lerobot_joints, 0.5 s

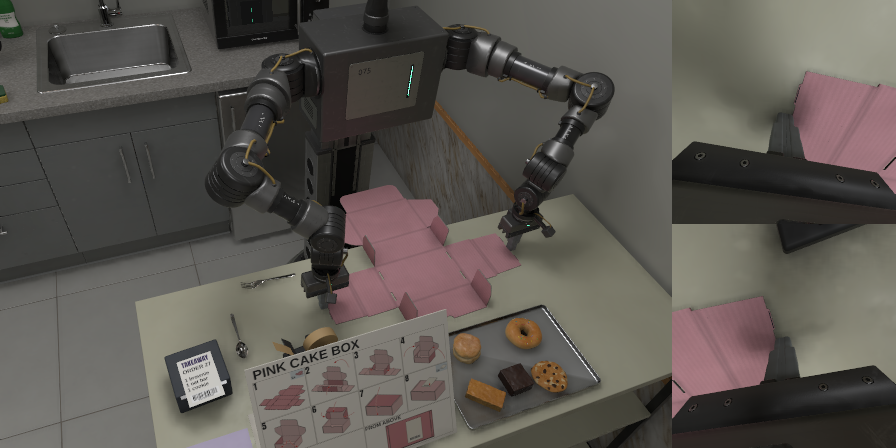R joints 91 39 -122 105 -60 -7 -25, 476 -301 14, 0 -1 -100, -1 -100 1, 0. L joints 91 36 -122 104 -59 -6 -24, 481 285 12, 0 1 -100, 0 -100 -1, 0. Torso joints 793. Base. Camera 1263 -662 1194, -63 31 -71, 39 92 5
{"right_j1.pos": 91.3, "right_j2.pos": 38.6, "right_j3.pos": -121.6, "right_j4.pos": 104.9, "right_j5.pos": -60.4, "right_j6.pos": -6.7, "right_j7.pos": -25.0, "right_grip.pos": 0, "left_j1.pos": 91.4, "left_j2.pos": 36.1, "left_j3.pos": -122.4, "left_j4.pos": 104.2, "left_j5.pos": -59.2, "left_j6.pos": -6.4, "left_j7.pos": -23.9, "left_grip.pos": 0, "t1.pos": 793.0, "forward.pos": 0.0, "left.pos": 0.0, "turn_left.pos": 0.0}

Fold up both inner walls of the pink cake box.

{"right_j1.pos": 91.5, "right_j2.pos": 47.4, "right_j3.pos": -117.7, "right_j4.pos": 106.3, "right_j5.pos": -53.4, "right_j6.pos": 0.8, "right_j7.pos": -32.7, "right_grip.pos": 0, "left_j1.pos": 91.3, "left_j2.pos": 36.0, "left_j3.pos": -122.4, "left_j4.pos": 104.0, "left_j5.pos": -58.9, "left_j6.pos": -6.3, "left_j7.pos": -24.0, "left_grip.pos": 5, "t1.pos": 792.8, "forward.pos": 0.0, "left.pos": 0.0, "turn_left.pos": 0.0}
